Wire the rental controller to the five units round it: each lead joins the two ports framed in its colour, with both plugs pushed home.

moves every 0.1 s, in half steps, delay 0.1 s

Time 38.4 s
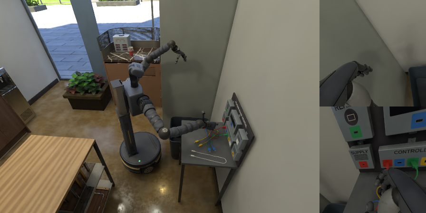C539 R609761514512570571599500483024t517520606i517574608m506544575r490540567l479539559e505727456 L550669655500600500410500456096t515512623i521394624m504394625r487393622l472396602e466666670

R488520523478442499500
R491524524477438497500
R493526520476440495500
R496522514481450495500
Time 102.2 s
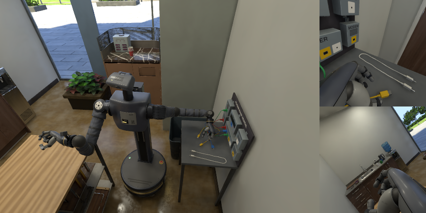C539 R328669391414516451448477583017t517524606i517569607m506543574r490541566l479539560e362737430 L592767475443571460442500582024t515481624i515426625m507456575r490459566l478461559e530736530

hold
hold
L485524490498498504500t500494500i500504500
L470546480
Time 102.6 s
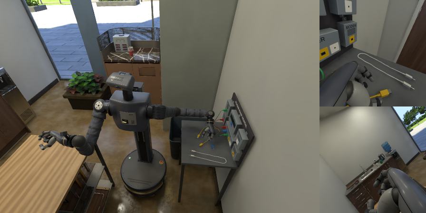C539 R328669391414516451448477583017t517524606i517569607m506543574r490541566l479539560e362737430 L591767475443572460443500582024t515480624i515426625m507456575r490459566l478461559e529737529

L467550480498498504500
L474540483t500496500i500504500
L486530492t500496500
L496520498t500496500i500503500
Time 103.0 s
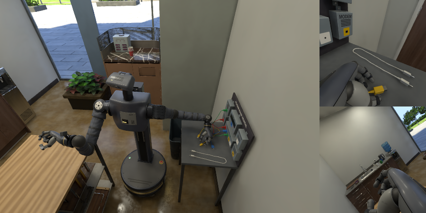C539 R328669391414516451448477583017t517524606i517569607m506543574r490541566l479539560e362737429 L585777471441570458442500581015t515474624i516431625m507456575r490459566l478461559e524742527

Lt500496500i500503500
Lt499496500i499503500
Lt499496500i500504500
Lt499495500i500504500
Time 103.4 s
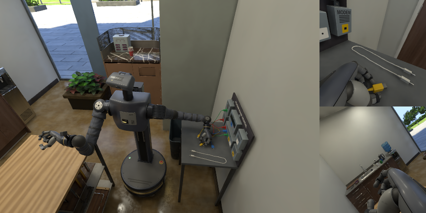C539 R328669391414516451448477583017t517524606i517569607m506543574r490541566l479539560e362737430 L585778471441570458442500581009t516470625i515434625m507456575r490459566l478461559e524742527

Lt499495500i500504500
Lt499495499i500504500
Lt498494499i500505500
Lt499495498i500505498m500500499
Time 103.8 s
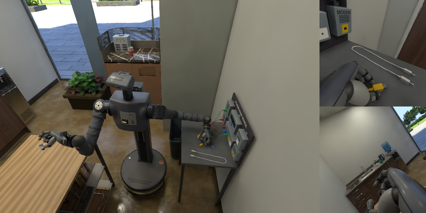C539 R328669391414516451448477583017t517524606i517569607m506543574r490541566l479539560e362737430 L585778471442570458442500581004t516466625i515437626m507456575r490459566l478461559e524742527

L500500500t501487496i502512496m500500497r500500498l501500498
L500484500500492500500t502480492i504519492r500500497
L501466502500480500500t501485495i502514496m500500497l501499497
L500458504500466500500t500491497i501508497m500500497r500500497
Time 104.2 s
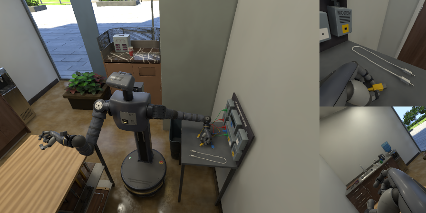C539 R328669391414516451448477583017t517524606i517569607m506543574r490541566l479539560e362737430 L585776471443570456438500579002t516464624i517439625m507456572r490459563l479461558e521742529

L502460503499456498500m500500497r500500497l501500498
L505462504500448500500i501509497m500500497r500500497l500500498
L508464502500446500500m500500497r500500497l500500498e432520502
L511466503500446500500e437536479
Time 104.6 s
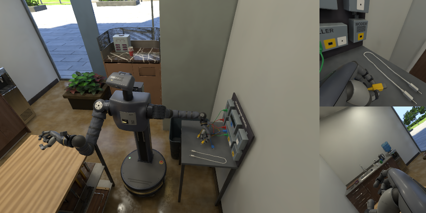C539 R328669391414516451448477583017t517524606i517569607m506543574r490541566l479539560e362737429 L587768472461570440416500554002t516464624i515438625m507456568r490459560l479460555e507744532

L514468501500446500500t501491497m500500497r500499497l500499498e445548460
L519472501500446500500i502510497m500500497l500499498e457552446
L523476500498446501500m500500497l500499498e466554434
L527480498498446501500t501490497m500499498r499499499e477554421
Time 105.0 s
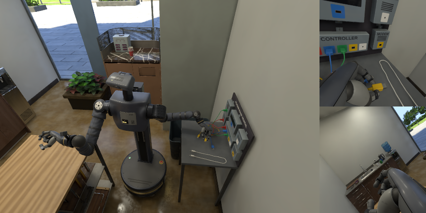C539 R328669391414516451448477583017t517524606i517569607m506543574r490541566l479539560e362737429 L591761471488570430401500517002t516464624i516438625m507456564r490459557l479459552e498755521

L529482497500446500500t502488496i502513496l500499499e488554408
L531486498502446499500t502486495i502515495r499499499e498554393
L531490498500446500500t502484494i502517494r500499499e506548379
L532494495500446500500t502482493i502518493e511538376
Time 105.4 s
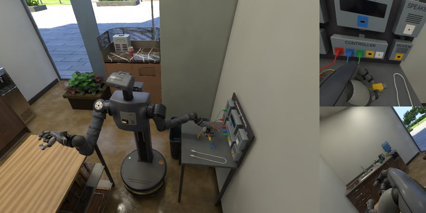C539 R328669391414516451448477583017t517524606i517569607m506543574r490541566l479539560e362737429 L599758471517570430403500477002t516464624i516438625m507455563r490458556l478458551e497766499

L534494494501446502500t502480493i503520493e514524388
L534496494501446502500e514514400
L534498494502446499500e515508401
L535502493502444499500i504520492e518502395
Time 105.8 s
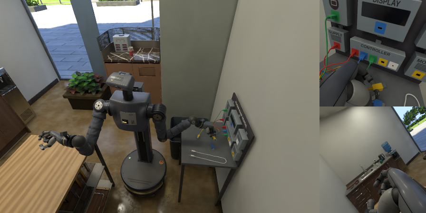C539 R328669391414516451448477583017t517524606i517569607m506543574r490541566l479539560e362737429 L606756471543569442420499440002t516463624i515438625m507455563r490457556l478458551e500770476

L536504491501444502500
L537504488501446502500
L538504490502446499500
L536506491502446499500
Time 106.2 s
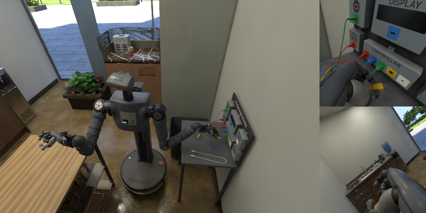C539 R328669391414516451448477583017t517524606i517569607m506543574r490541566l479539560e362737429 L615757471562569463450499413002t516464624i517439625m507455563r490457556l478458551e505767453

L535506489503448501500e533464414
L531506489503454501500e534466434
L526504492502462499500t503484494i501517494
L515502498500478500500t503490497i500511497m500500499
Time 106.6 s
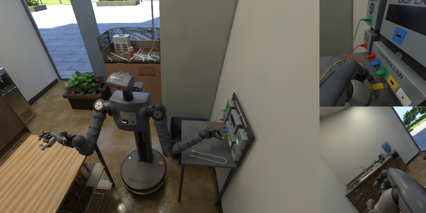C539 R328669391414516451448477583017t517524606i517569607m506543574r490541566l479539560e362737429 L622758469571570488484500401002t516464624i517439625m507455563r490457556l478458551e512760438

Lt502492497i500509497
hold
hold
L509502495509502499500
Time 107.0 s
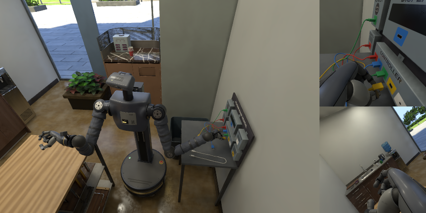C539 R328669391414516451448477583017t517524606i517569607m506543574r490541566l479539560e362737429 L623758470571570493490500401003t518465624i516438625m507455562r490457556l478458551e513759437

L517504490516502500500
L518504492
L512502497
L510500501
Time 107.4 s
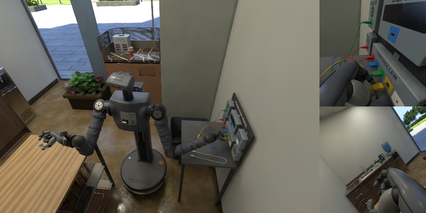C539 R328669391414516451448477583017t517524606i517569607m506543574r490541566l479539560e362737429 L626759468571570497489507401003t518465624i515438625m507455562r490457556l478458551e515759438

L510498501
L507498500
Lt500490497i501510497m500500501
Lt501488496i502512496
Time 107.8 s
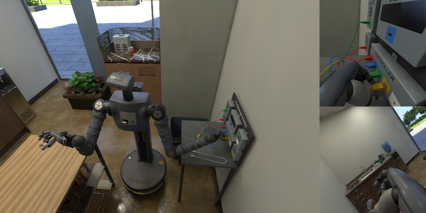C539 R328669391414516451448477583017t517524606i517569607m506543574r490541566l479539560e362737429 L628759469571570497489507401003t517465624i515438625m507455562r490457556l478458551e516758438

Lt501486495i502514495
L502502499500502496500t502483494i503517494
L502502499496502481500t502481493i503519493
L500504500491502464500t502480493i503520492
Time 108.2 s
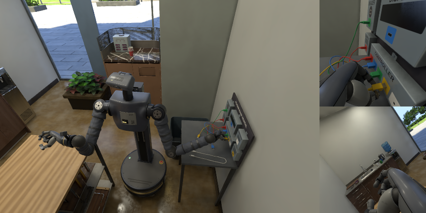C539 R328669391414516451448477583017t517524606i517569607m506543574r490541566l479539560e362737429 L628759468573568496489507401002t516464624i515439625m507455563r490457556l478458551e514760439

L497506499487502450500
L498506501486500444500t503481493e443524533
L498506501487500445500
L500506500488502451500t502480492
